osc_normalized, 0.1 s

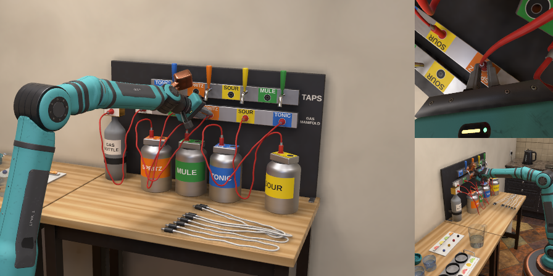R 827 -506 1075, 68 -63 -37, 19 64 -74, 14. Camera -1211 -558 1493, 97 2 -24, 3 -100 3

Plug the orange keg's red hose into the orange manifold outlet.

[0.001, 0.000, 0.000, -0.003, 0.014, -0.018, 1.00]
